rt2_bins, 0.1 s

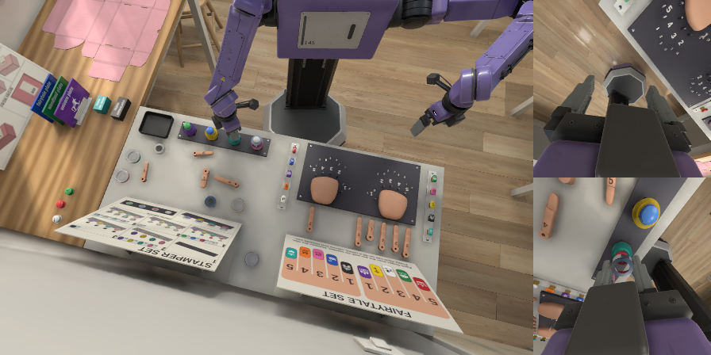R 395 -313 86, 0 0 -100, -88 -47 0, 38. L 400 308 165, 0 0 -100, 41 -91 0, 94. Base. Camera 826 -157 984, -29 -3 -96, -3 100 -3

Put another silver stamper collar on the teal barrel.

0 128 129 125 128 128 128 180 128 128 128 128 128 128 0 128 128 128
